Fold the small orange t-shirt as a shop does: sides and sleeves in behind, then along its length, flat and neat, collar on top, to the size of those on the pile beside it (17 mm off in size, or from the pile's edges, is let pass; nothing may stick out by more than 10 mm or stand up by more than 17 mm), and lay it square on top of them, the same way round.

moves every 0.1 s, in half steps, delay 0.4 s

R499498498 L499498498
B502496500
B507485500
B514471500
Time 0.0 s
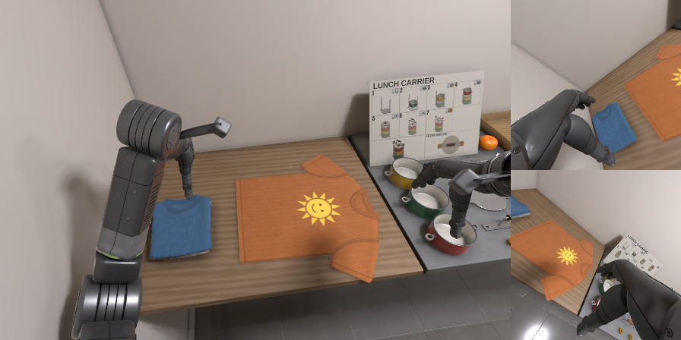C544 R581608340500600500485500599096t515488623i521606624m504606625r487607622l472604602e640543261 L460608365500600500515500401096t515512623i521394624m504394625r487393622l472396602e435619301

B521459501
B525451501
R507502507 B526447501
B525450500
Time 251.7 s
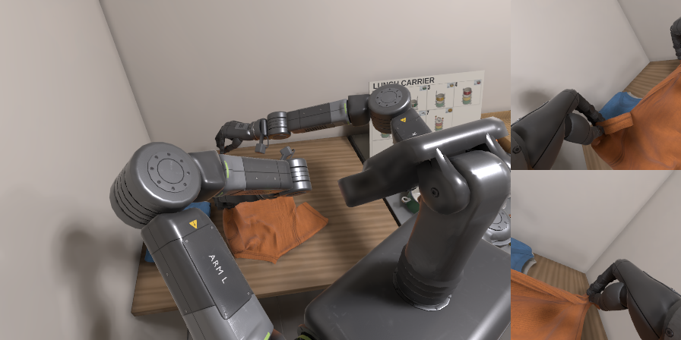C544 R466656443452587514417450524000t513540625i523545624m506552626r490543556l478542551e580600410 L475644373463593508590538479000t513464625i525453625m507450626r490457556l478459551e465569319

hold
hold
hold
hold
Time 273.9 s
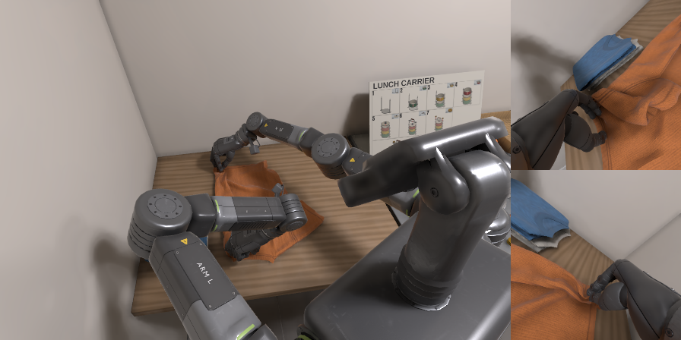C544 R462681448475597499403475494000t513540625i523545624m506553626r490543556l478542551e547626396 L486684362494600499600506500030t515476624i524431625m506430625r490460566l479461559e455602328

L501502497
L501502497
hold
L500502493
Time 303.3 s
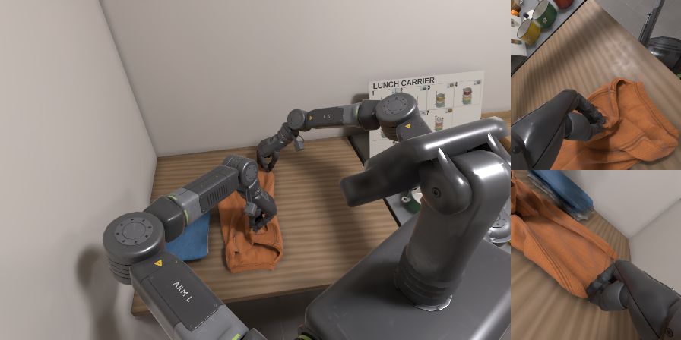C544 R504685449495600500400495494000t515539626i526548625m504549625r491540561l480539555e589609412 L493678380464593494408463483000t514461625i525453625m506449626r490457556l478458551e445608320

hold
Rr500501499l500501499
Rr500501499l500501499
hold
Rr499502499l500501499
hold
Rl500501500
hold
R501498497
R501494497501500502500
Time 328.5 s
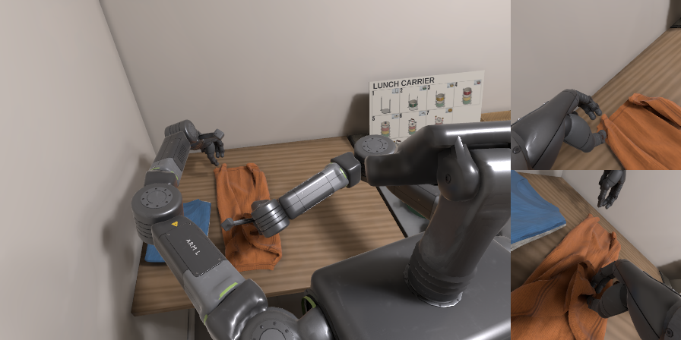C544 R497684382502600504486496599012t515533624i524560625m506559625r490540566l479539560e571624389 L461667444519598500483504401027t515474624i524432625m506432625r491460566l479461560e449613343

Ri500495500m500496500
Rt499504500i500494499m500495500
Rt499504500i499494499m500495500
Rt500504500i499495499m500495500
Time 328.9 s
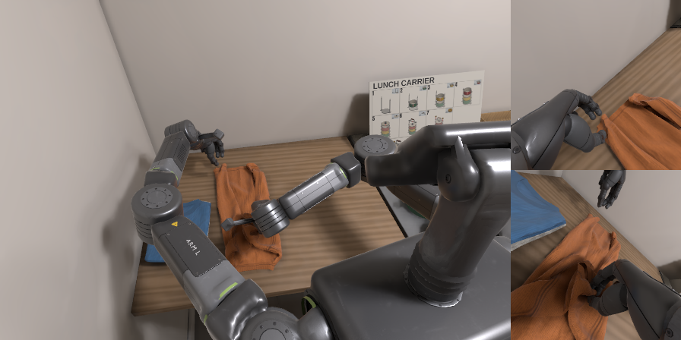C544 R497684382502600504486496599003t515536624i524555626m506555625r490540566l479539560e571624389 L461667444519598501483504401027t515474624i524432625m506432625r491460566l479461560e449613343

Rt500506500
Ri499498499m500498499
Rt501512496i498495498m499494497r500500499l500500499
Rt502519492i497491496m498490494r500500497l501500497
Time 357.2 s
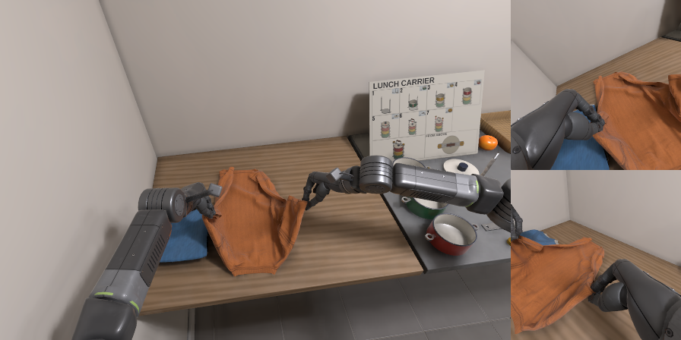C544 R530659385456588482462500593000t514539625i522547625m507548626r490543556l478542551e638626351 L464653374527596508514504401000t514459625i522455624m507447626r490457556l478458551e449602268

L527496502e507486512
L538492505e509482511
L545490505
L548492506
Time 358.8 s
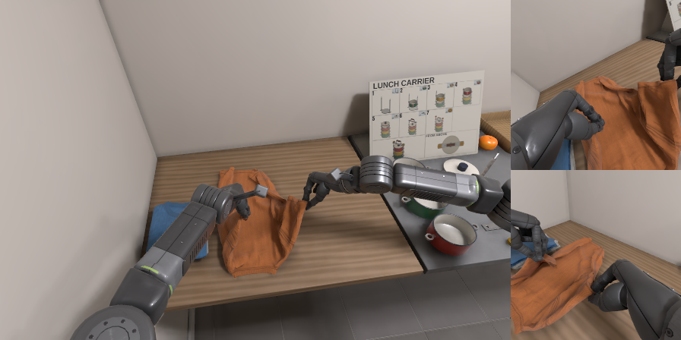C544 R530659385456588482462500593000t514539625i522547625m507548626r490543556l478542551e638626351 L488659378526596506510503401000t514459625i522455624m507447626r490457556l478458551e454599276

L524518501501504502500
L522520501
L517518501501502502500
L515514502499502503500
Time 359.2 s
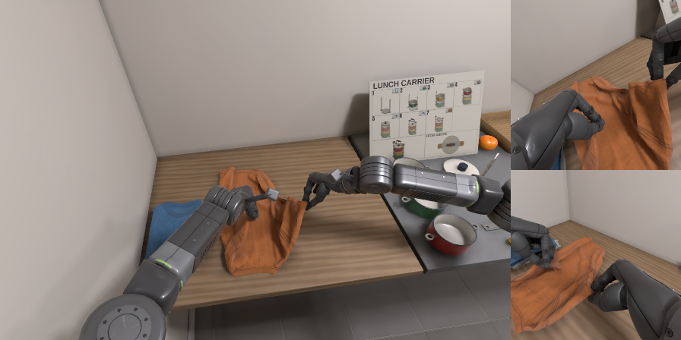C544 R530660385456588482462500593000t514539625i522547625m507548626r490543556l478542551e638626351 L494663379524597505507503400000t514459625i522455624m507447626r490457556l478458551e456599280

L512512500499502503500
L512510500
L506506499501502502500
hold
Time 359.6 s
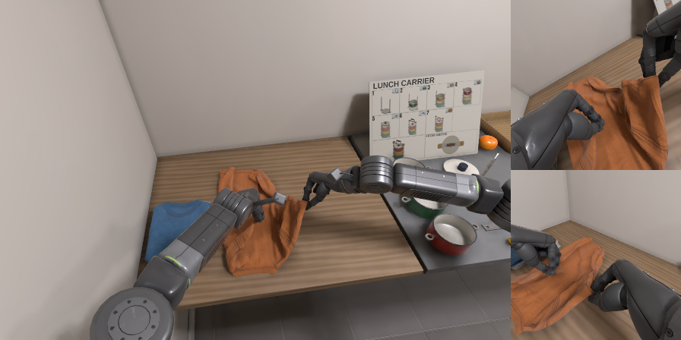C544 R530659385456588482462500593000t514539625i522547625m507548626r490543556l478542551e638626351 L497667379523597505505503400000t514459625i522455624m507447626r490457556l478458551e458600282

hold
hold
L506502499
L510506501
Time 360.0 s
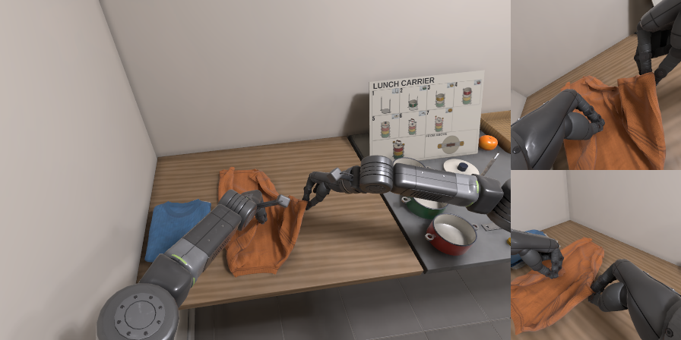C544 R530659385456588482462500593000t514539625i522547625m507548626r490543556l478542551e638626351 L499669380522597504504503400000t514459625i522455624m507447626r490457556l478458551e459601283

L516514499501502502500
L517516501499504503500
L520520502499504503500
L520522502500504504500
L520524502500504504500
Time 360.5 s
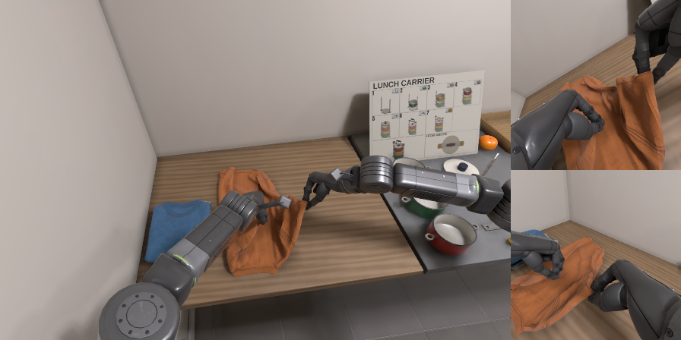C544 R530659385456588482462500593000t514539625i522547625m507548626r490543556l478542551e638626351 L500670380522597504504503400000t514459625i522455624m507447626r490457556l478458551e459601284

L519526500500504504500e516504518
L514524500500504504500
L512522500500504504500
L510518501500504504500
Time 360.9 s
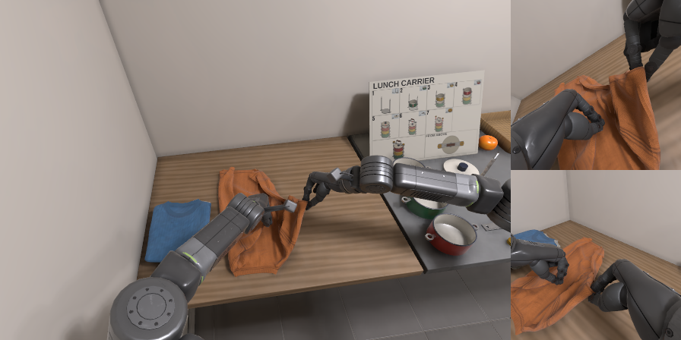C544 R530659385456588482462500593000t514539625i522547625m507548626r490543556l478542551e638626351 L503674380520598503501503400000t514459625i522455624m507447626r490457556l478458551e461602286

L507514500
hold
hold
hold
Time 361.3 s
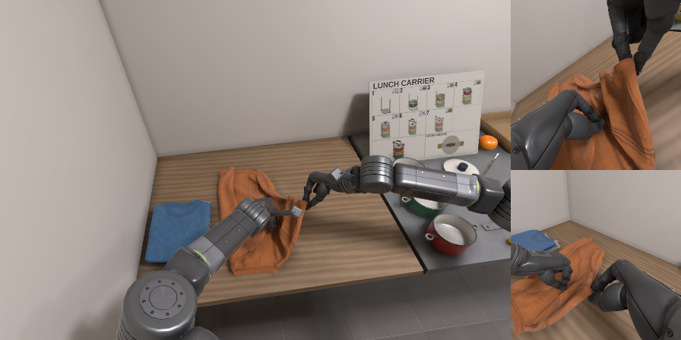C544 R530659385456588482462500593000t514539625i522547625m507548626r490543556l478542551e638626351 L505679381517598503498503400000t514459625i522455624m507447626r490457556l478458551e463603289

hold
L496488498
L492480495
L487470494502498499500
L483466492501498497500
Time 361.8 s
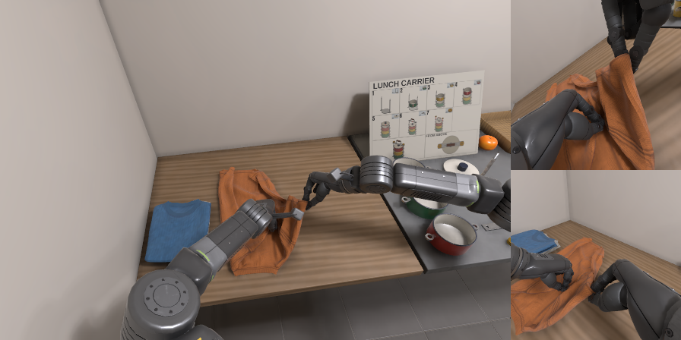C544 R530659385456588482462500593000t514539625i522547625m507548626r490543556l478542551e638626351 L506681381516599503497503400000t514459625i522455624m507447626r490457556l478458551e464604290

L478460490501496497500
L472458489501496497500
L467458488499496498500
L462456488499496498500
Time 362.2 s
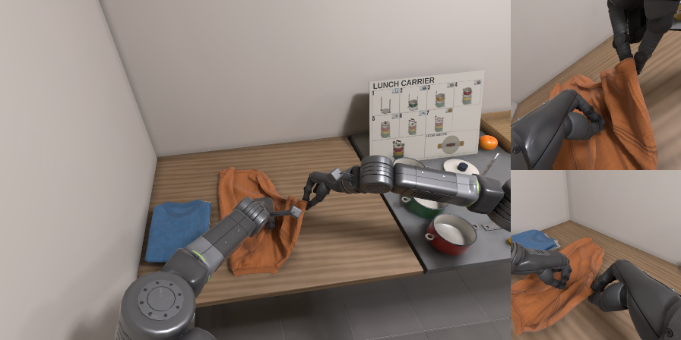C544 R530659385456588482462500593000t514539625i522547625m507548626r490543556l478542551e638626351 L504677380517599503498504400000t514459625i522455624m507447626r490457556l478458551e463603289

L458454486501494497500
L451454486501494497500e480486468
L446454484501494497500e480488468
L441456485499494498500e481490465
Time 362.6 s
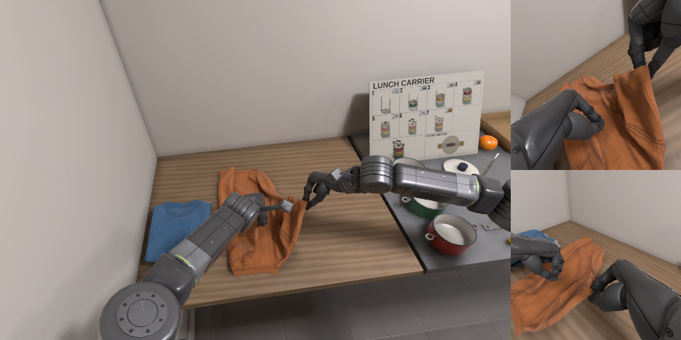C544 R530659385456588482462500593000t514539625i522547625m507548626r490543556l478542551e638626351 L499671379518598504500504400000t514459625i522455624m507447626r490457556l478458551e459601284

L438466484499492498500e481500469
L438474484500492500500e483498468
L437490482498492501500
L437496485499492503500
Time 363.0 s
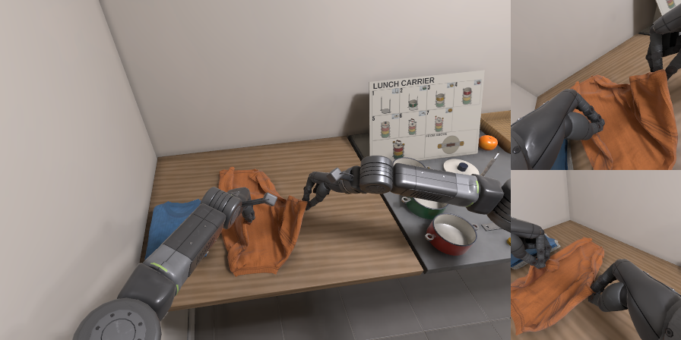C544 R530659385456588482462500593000t514539625i522547625m507548626r490543556l478542551e638626351 L489662376520598505505504400000t514459625i522455624m507447626r490457556l478458551e455598278

L440498487500492504500
L446500489500492504500
L451502490500496507500
L459506490500498507500
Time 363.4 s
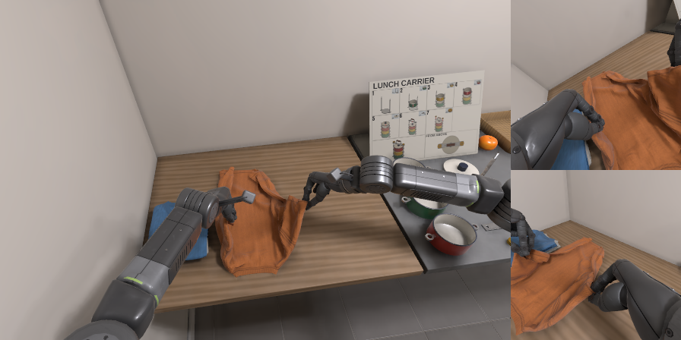C544 R530659385456588482462500593000t514539625i522547625m507548626r490543556l478542551e638626351 L478658373520598505509503400000t514459625i522455624m507447626r490457556l478458551e452598271

L467510492499500510500
L474514495498498508500
L481516495498500508500e502498503
L486514497500500507500
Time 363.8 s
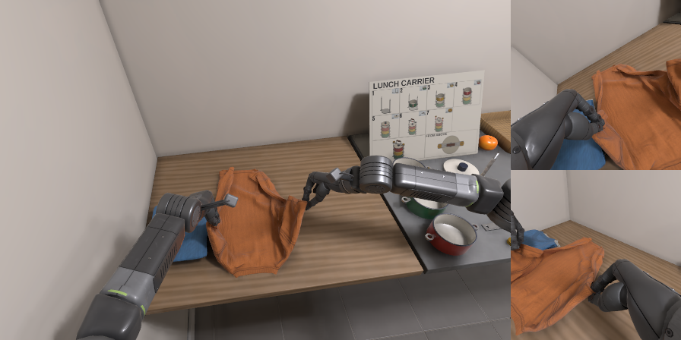C544 R530659385456588482462500593000t514539625i522547625m507548626r490543556l478542551e638626351 L467658371517598506514504401000t514459625i522455624m507447626r490457556l478458551e450599267

hold
L499500498
hold
hold
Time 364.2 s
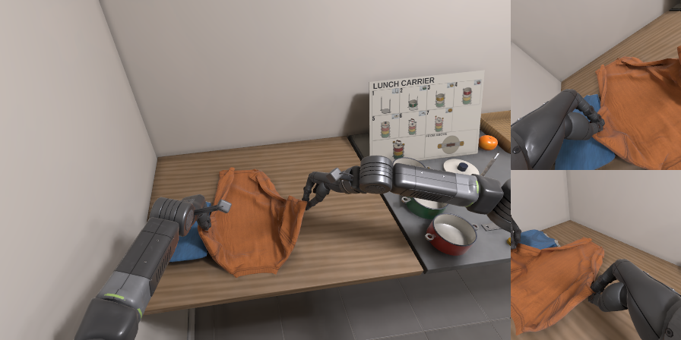C544 R530659385456588482462500593000t514539625i522547625m507548626r490543556l478542551e638626351 L460662370511599505514503401000t514459625i522455624m507447626r490457556l478458551e449600267

L509494499
L517490501499500498500
L524484501500500496500
L527482502501500494500
L533482503501500494500
L535484504501500494500
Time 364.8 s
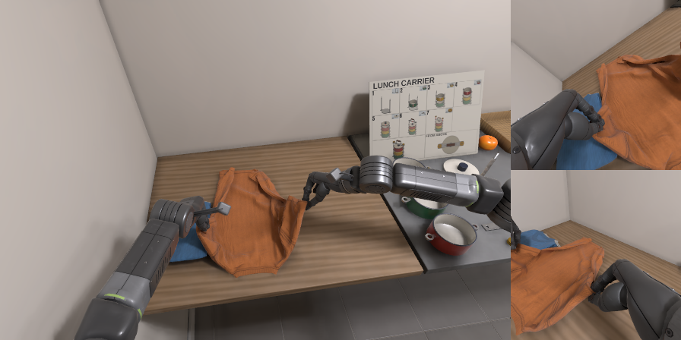C544 R530659385456588482462500593000t514539625i522547625m507548626r490543556l478542551e638626351 L460663370510599505514504401000t514459625i522455624m507447626r490457556l478458551e449600267

L543486504501500494500
L545490505501500494500
L551494506501502494500
L553500505500504496500e511490517
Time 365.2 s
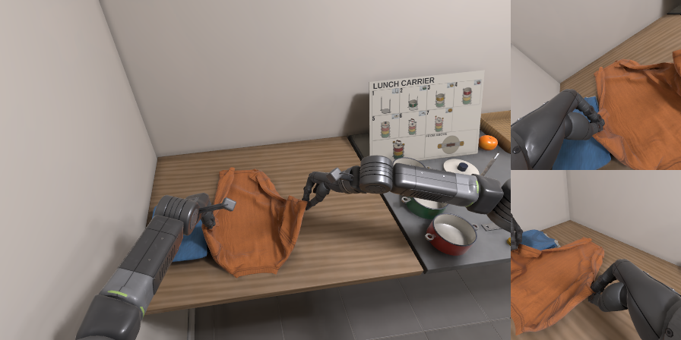C544 R530659385456588482462500593000t514539625i522547625m507548626r490543556l478542551e638626351 L464660371513599505514504401000t514459625i522455624m507447626r490457556l478458551e450599267

L554506504500506496500
L554508504500506496500
L555510506500508496500
L551512506501508497500
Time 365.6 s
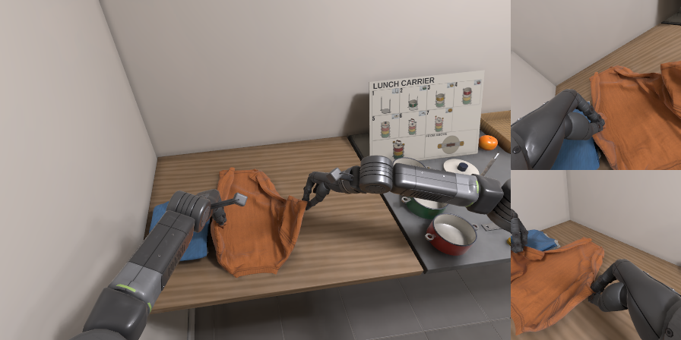C544 R530659385456588482462500593000t514539625i522547625m507548626r490543556l478542551e638626351 L472658372517598506514504401000t514459625i522455624m507447626r490457556l478458551e451598269

L545516505500508500500
L540520504500508500500
L537522503500506500500
L534524502501506502500
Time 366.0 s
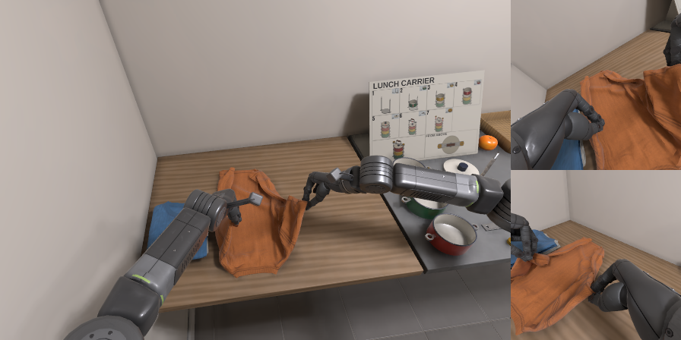C544 R530659385456588482462500593000t514539625i522547625m507548626r490543556l478542551e638626351 L483660374520598505510503401000t514459625i522455624m507447626r490457556l478458551e453598273

L530524503501506502500e513502520
L526522500501506502500
L522520501501504502500
L516516499
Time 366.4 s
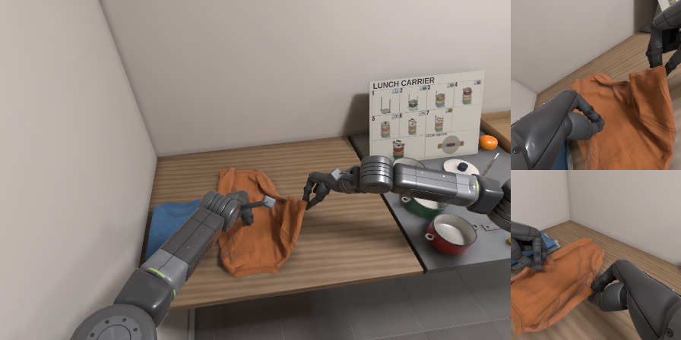C544 R530659385456588482462500593000t514539625i522547625m507548626r490543556l478542551e638626351 L489664375520598504505503400000t514459625i522455624m507447626r490457556l478458551e454599277

hold
L504502500
hold
hold
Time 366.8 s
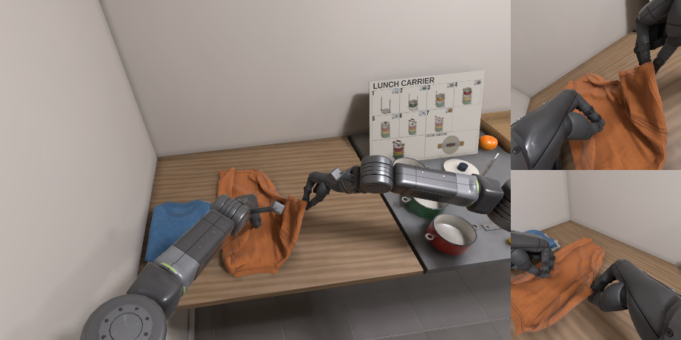C544 R530659385456588482462500593000t514539625i522547625m507548626r490543556l478542551e638626351 L495669375519598504501504400000t514459625i522455624m507447626r490457556l478458551e456600280

hold
hold
L505500497498502501500
L509506499
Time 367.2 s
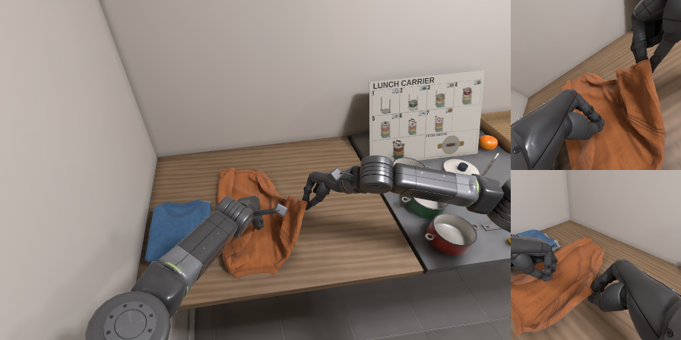C544 R530659385456588482462500593000t514539625i522547625m507548626r490543556l478542551e638626351 L496671376519598504501504400000t514459625i522455624m507447626r490457556l478458551e457600281

L514512500501504502500
L515516502502504503500
L517518501
L519522500499504503500
L516524499499506503500
L514526500
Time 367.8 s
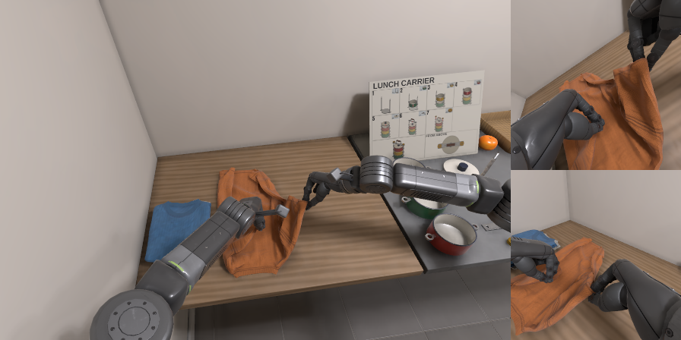C544 R530659385456588482462500593000t514539625i522547625m507548626r490543556l478542551e638626351 L498672376519598503499503400000t514459625i522455624m507447626r490457556l478458551e457601282

L510524501501504502500
L509522499501504502500
L504518500
L504514500501504502500
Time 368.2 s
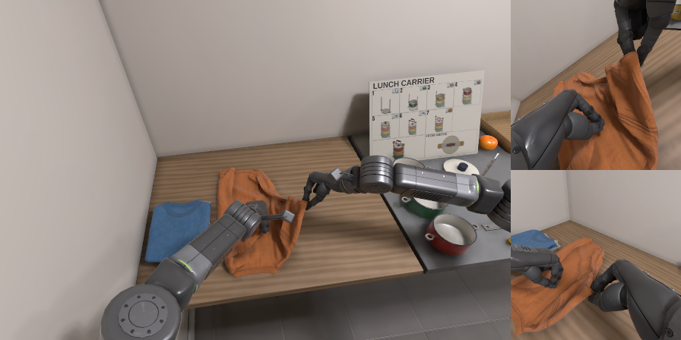C544 R530659385456588482462500593000t514539625i522547625m507548626r490543556l478542551e638626351 L500677376517599502496503400000t514459625i522455624m507447626r490457556l478458551e459603284

hold
hold
hold
hold
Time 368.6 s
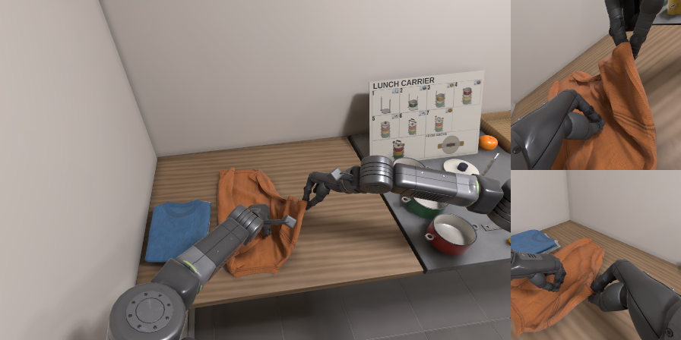C544 R530659385456588482462500593000t514539625i522547625m507548626r490543556l478542551e638626351 L502681377516599502494503400000t514459625i522455624m507447626r490457556l478458551e459605286

Lt503481492i499504498m498509495r500500501l500500501
L504496500t502495497i501494501m499500498r501503503
Lt501509499i502485502m499491499r501503506l501503505
L504496500t502513500i503480503m500488500r500502509l501503508
L503496498t502515500i501484500m500488500
Lt500508500m500495500
L505496497t500502500
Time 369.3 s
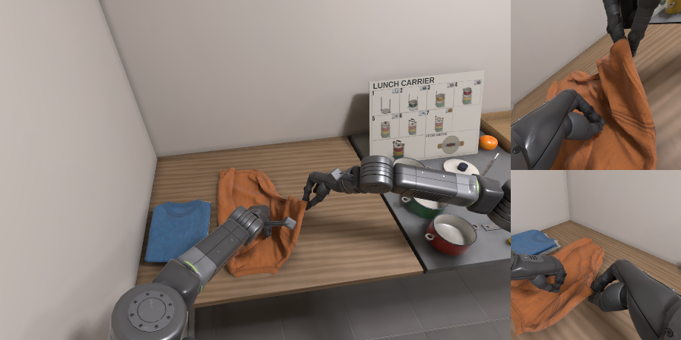C544 R530659385456588482462500593000t514539625i522547625m507548626r490543556l478542551e638626351 L502682377516599502493504400000t513459625i522455624m506446626r490458557l478458551e460606286

L504496500r500500501
hold
hold
hold
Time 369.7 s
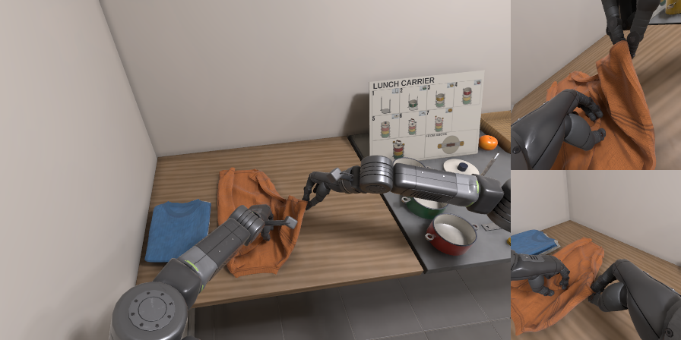C544 R530659385456588482462500593000t514539625i522547625m507548626r490543556l478542551e638626351 L502682377516599502493504400022t515472624i524436626m506434625r490460565l478461559e460606286

R501496497502500499500 L502490496e504488502
R500496496502500496500 L502480496500498500500e503484501
R499494494 L502468499
R497492495501500494500 L500466500
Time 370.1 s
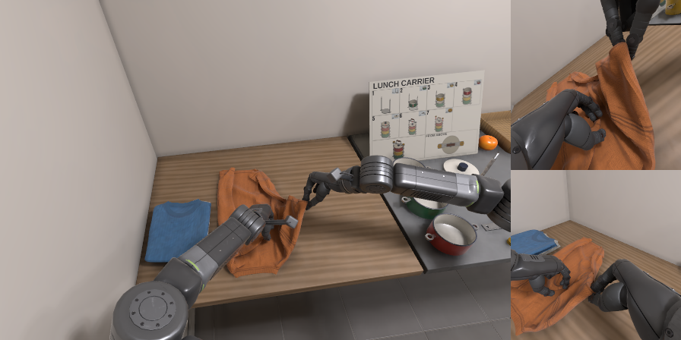C544 R530659385456588482462500593000t514539625i522547625m507548626r490543556l478542551e638626351 L503682377516599502493504400022t515472624i524435625m506434625r490460566l478461559e460605286

R497490495501502494500 L501462502
R494490494503502493500 L500464500
R496492493503504493500 L495466503
R493490493503506493500 L487468506
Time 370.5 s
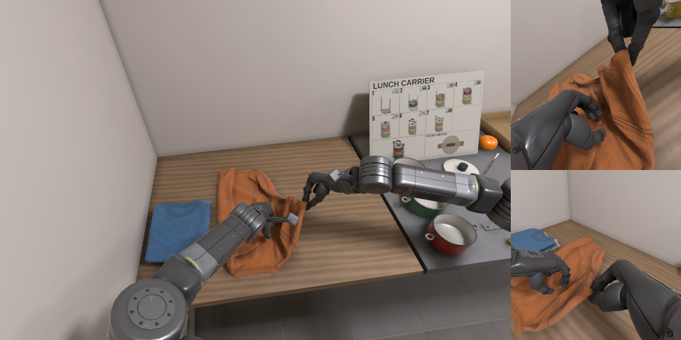C544 R530659384458589483462500593000t514539625i522547625m507548626r490543556l478542551e637626352 L503678377516599503494504400022t515472624i524435625m506434625r490460566l478461559e460603286

R494488494503506493500 L473468510499502498500
R493486493503508493500 L462468514499504498500
R492488491503508493500 L451470516499504498500
R490488492503508493500 L446472519500504500500
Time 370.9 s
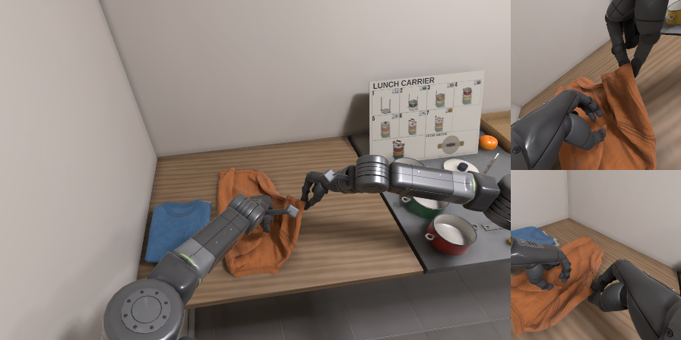C544 R529658384462591485464500593000t514539625i522547625m507548626r490543556l478542551e635624352 L502672378516599502494504400022t515472624i524435625m506434625r490460566l478461559e460601285

R490488492501508494500 L439474519502504499500
R490486492501508494500 L437474520502506499500
R490488492501508494500 L440478516e500514504
R489488493503508493500 L445478513499504498500
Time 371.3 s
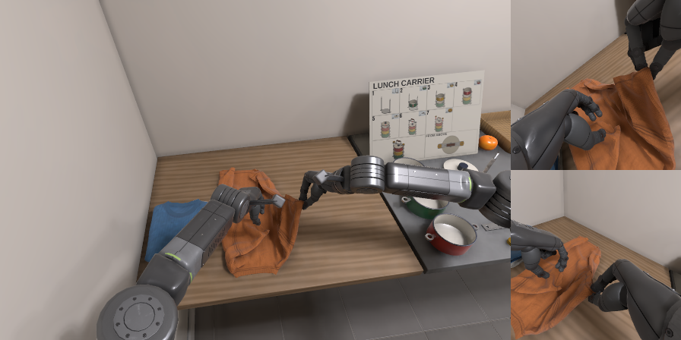C544 R528656382465593489469500595000t514539625i522547625m507548626r490543556l478542551e631622352 L495666381517599501492503400022t515472624i524435625m506434625r490460566l478461559e459602284

R489490493502508492500 L448480511499504498500
R489490493500508493500 L448480511
R489490493501508494500 L450482510500504500500
R490490492502506496500 L451484509
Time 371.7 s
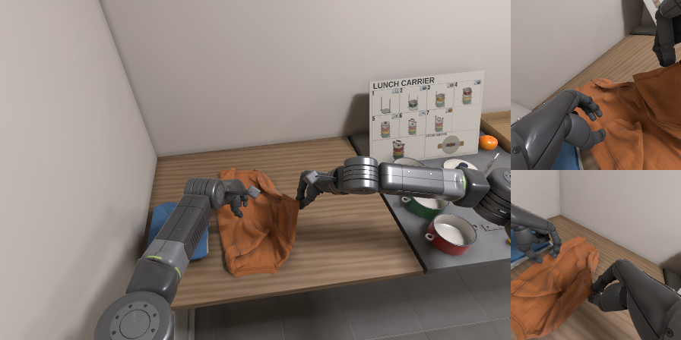C544 R525654381468594491474500596000t514539625i522548625m507548626r490543556l478542551e627619352 L482662384518598501489503401022t515472624i524435625m506434625r490460566l478461559e458605283

R491490494502506496500 L453486508500502500500
R491492494500506496500 L455486507500502500500
R491492494500506496500 L458488507
R491494494501506497500 L462488507500502500500
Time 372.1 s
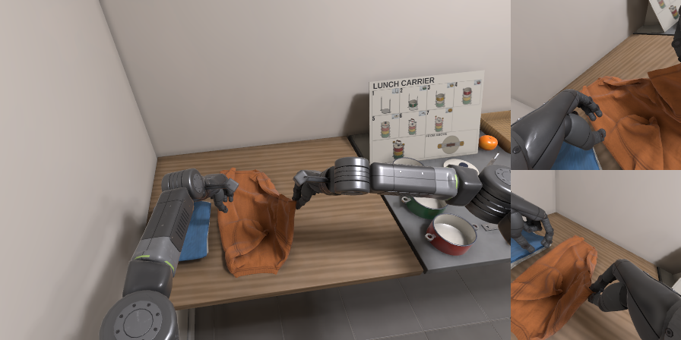C544 R523653381472596494478500598000t514539625i522548625m507548626r490543556l478542551e622617352 L473659386519598500486503401022t515472624i524435625m506434625r490460566l478461559e458607284

R492494495501504497500 L465490505500502500500
R495494496501504497500 L471492502
R495494496501504497500 L475494501
R495494496 L479494501500502500500
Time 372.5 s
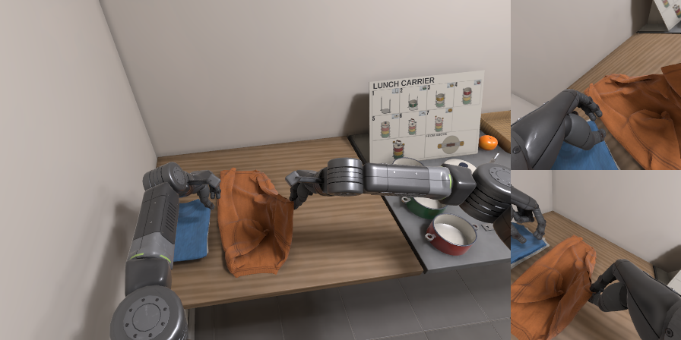C544 R521652379474597495482500598000t514539625i522548625m507548626r490543556l478542551e617615352 L463657388519598500485503401022t515472624i524435625m506434625r490460566l478461559e460609287

R498496497
hold
L503498498
hold
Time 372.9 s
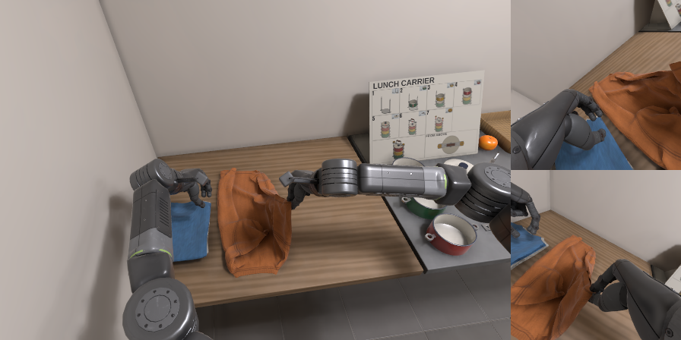C544 R519651379476597496485500599000t515539625i522548625m507548626r490543556l478542551e614614351 L457656389519598500484503401022t515472624i524435625m506434625r490460566l478461559e463611291

hold
R507502500
R514506500
R521512503500502500500e518502503
R524516504
R525520503
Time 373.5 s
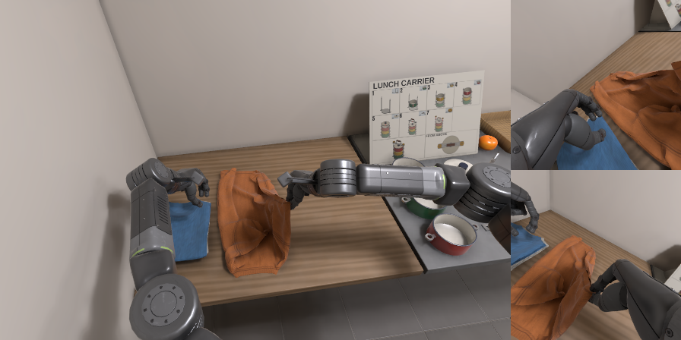C544 R519651379476597497485500599000t515539625i522548625m507548626r490543556l478542551e613614351 L456656389519598499483503401022t515472624i524435625m506434625r490460566l478461559e465611293

R525522503
R524524504
R522526505
R518524503501500497500
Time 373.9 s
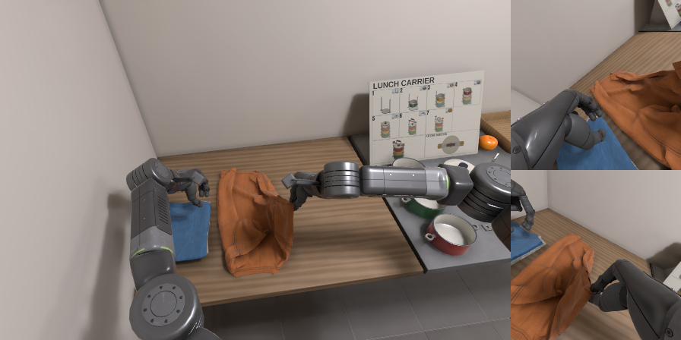C544 R522653380476597497486500599000t515539625i522548625m507548626r490543556l478542551e616615352 L456656389519598499483503401022t515472624i524435625m506434625r490460566l478461559e465611293

R515522502500500496500
R513518502501500494500
R510514501
hold
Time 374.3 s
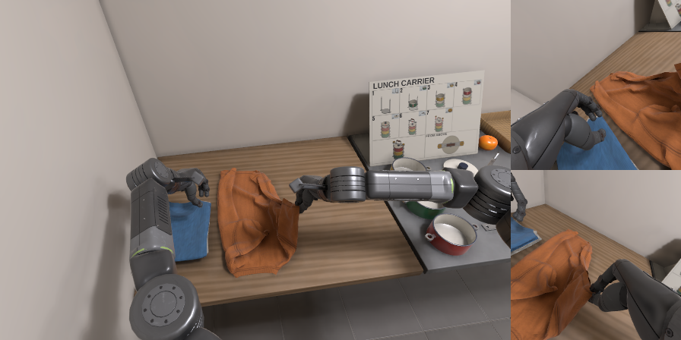C544 R526658381476597497486500599000t515539625i522548625m507548626r490543556l478542551e621618352 L456656389519598499483503401022t515472624i524435625m506434625r490460566l478461559e465611293

hold
hold
hold
hold
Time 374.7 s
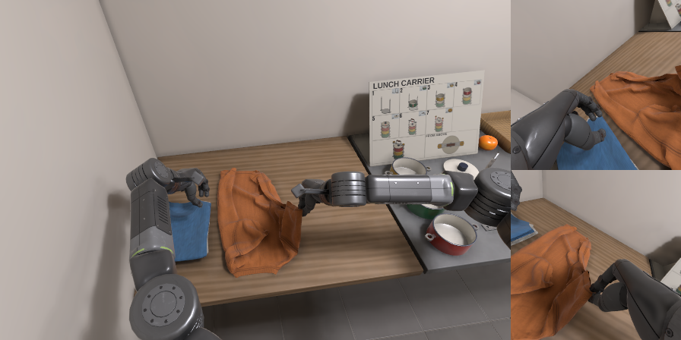C544 R528662381479598497486500599000t514539625i522548625m507548626r490543556l478542551e622619352 L456656389519598499483503401022t515472624i524435625m506434625r490460566l478461559e465611293

hold
L503496498
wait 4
R496492498
R491488496
R483482496
R479480497
R474478495
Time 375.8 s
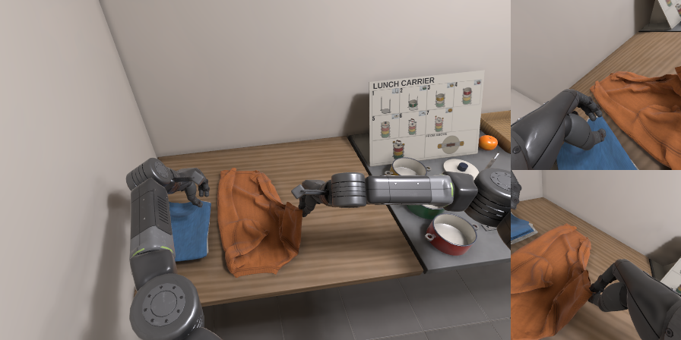C544 R528663381479598497486500599000t514539625i522548625m507548626r490543556l478542551e622619352 L456656389519598499483503401022t515472624i524435625m506434625r490460566l478461559e465611293

R471478495498500501500
R465480493e465486493
R464484494499500503500
R460490492
